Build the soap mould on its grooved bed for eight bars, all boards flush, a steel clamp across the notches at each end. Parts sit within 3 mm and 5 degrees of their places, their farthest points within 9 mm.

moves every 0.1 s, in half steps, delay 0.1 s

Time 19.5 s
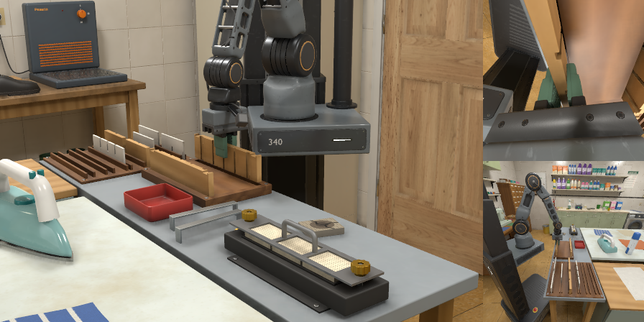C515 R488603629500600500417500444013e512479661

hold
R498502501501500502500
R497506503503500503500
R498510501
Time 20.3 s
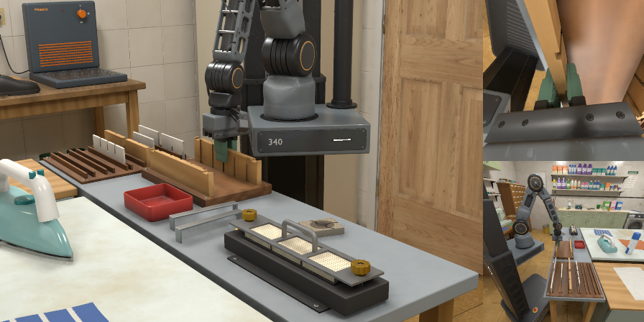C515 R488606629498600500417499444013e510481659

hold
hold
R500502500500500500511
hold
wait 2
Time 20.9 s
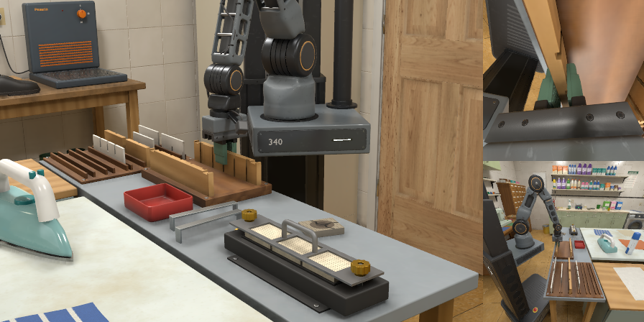C515 R488607629499600499417499444013e509481658

hold
R500500500
R500490500
R500472500
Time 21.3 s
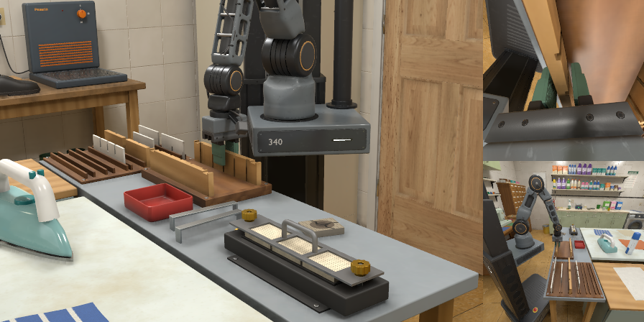C515 R488607629499600499417499444024e509481658

R497452503
R491432505
R470432518500500500503
R442446537
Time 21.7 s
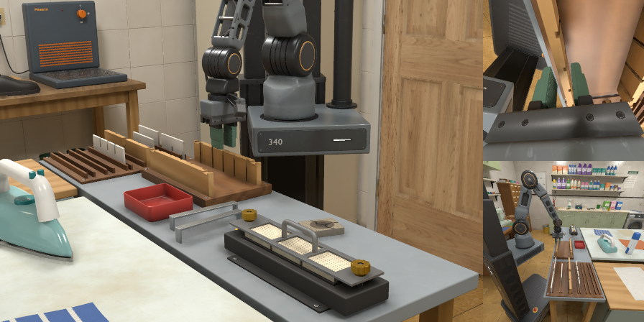C515 R486596630499600499418499443024e515477666

R417470553
R402492561
R394508567
R393516569
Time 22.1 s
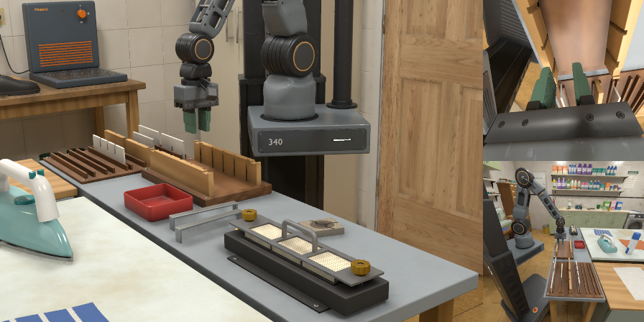C515 R468590641500600498417499444027e513476674

R393522569503500500500
R393526569
R394528567
R400530565
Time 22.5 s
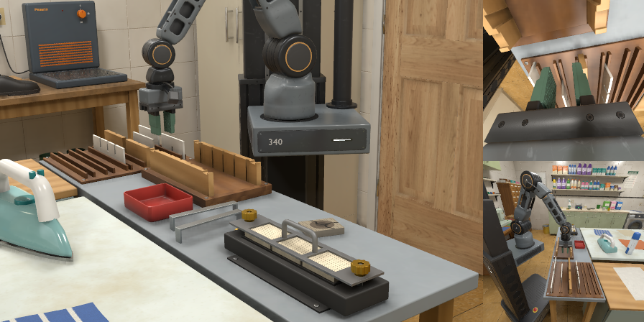C515 R445595656500600499417500444027e499480675

R418532555
R445530537
R472520519
R490510506
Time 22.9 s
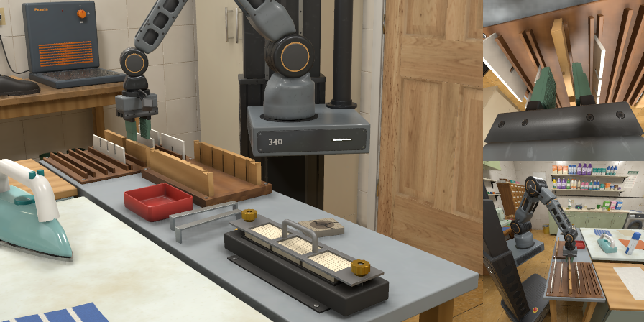C515 R430601665500600499417500444027e486487677

hold
hold
hold
R500514500
R498528501
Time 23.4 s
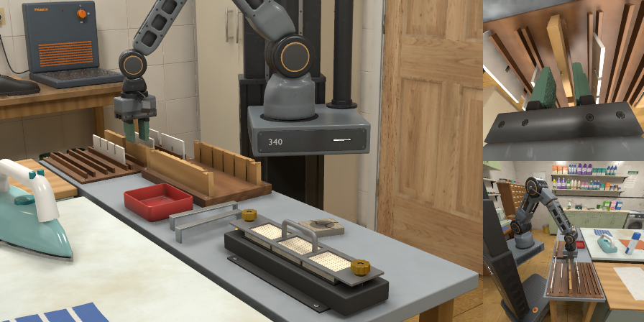C515 R430601666500600500417500444027e484488678

R498536501
R500534500500500500473
R502526499
R500514500
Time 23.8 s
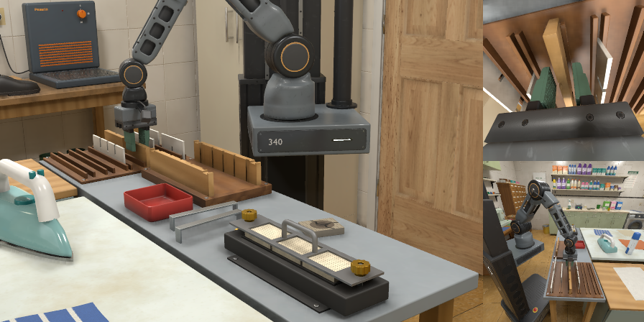C515 R430608666500600500417500444027e480492677

R500506500
hold
hold
hold
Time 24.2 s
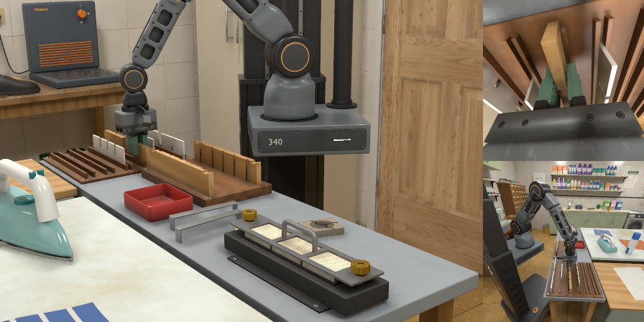C515 R430610666500600500417500444012e479493677

hold
hold
R500482500
R502462499
R508436491
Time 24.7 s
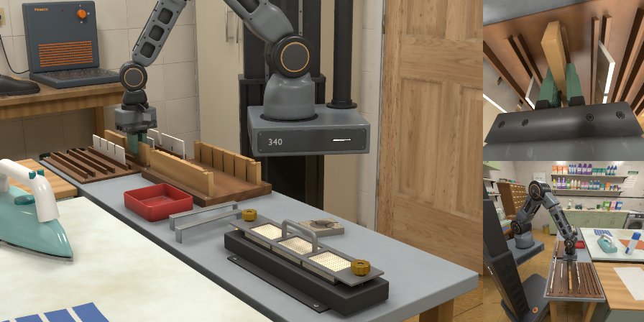C515 R430608666500600500418500443012e480492677

R520420477500498500500
R542426451500490500500
R564444427502476499500
R579466411502450499500
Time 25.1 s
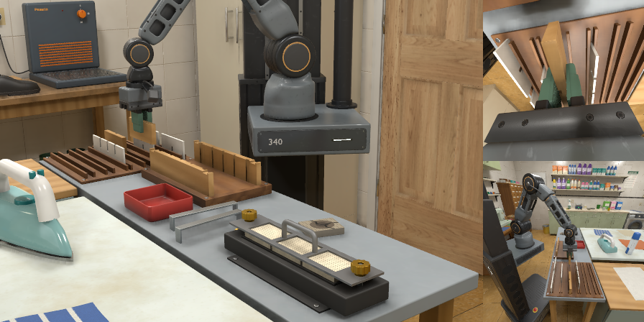C515 R436593658499600500421499439012e491484676

R587484401500426500500
R590494399499412498500
R590498399499406498500
R591500398499404498500
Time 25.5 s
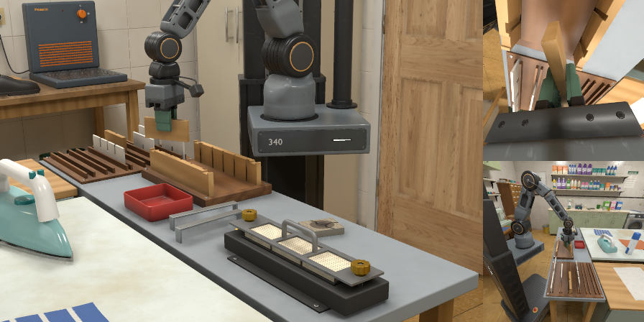C515 R455589638499600500464500407012e503479671

R590500396500406500500
R590500396500408500500
R590502399499412498500
R587504401499434498500
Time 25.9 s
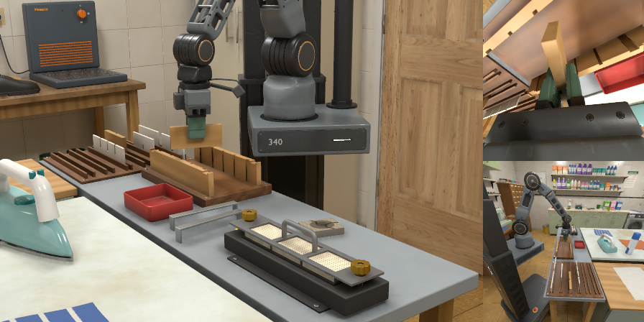C515 R474589616499600500532500405012e510479664

R579506411499458498500
R554514437499480498500
R529522467
R511516485500498500500
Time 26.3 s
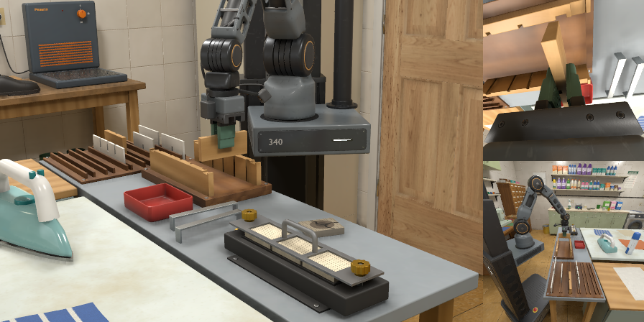C515 R488591600499600500556500417012e514481655

R503506495
hold
hold
R500506500
R500510500500500497500
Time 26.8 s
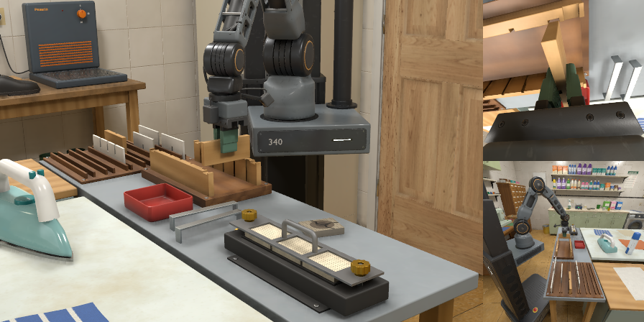C515 R489592599499600500556500417012e514482653

R498512501
R498516501500500500500
R501530502
R502542499
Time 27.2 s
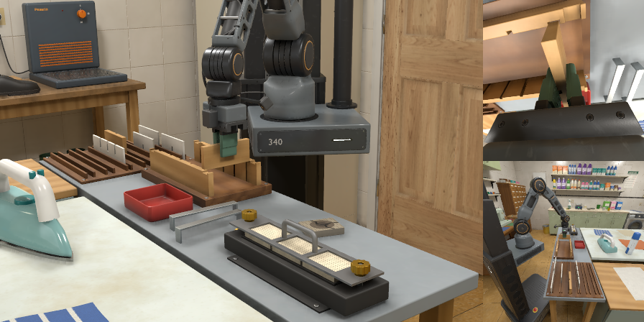C515 R489595599500600500556500417012e513483651

R500548500
R500544500
R501532502
R500518500
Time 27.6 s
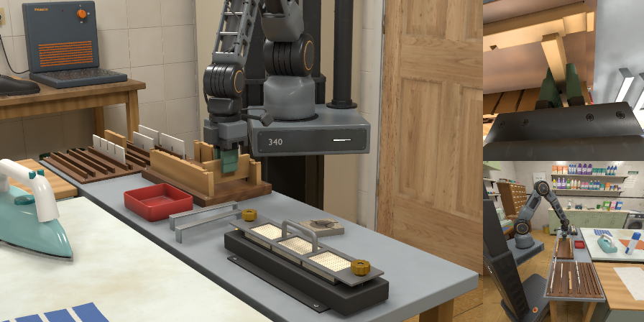C515 R489605599500600500556500417012e511487645

hold
hold
R500502500500500500512
hold
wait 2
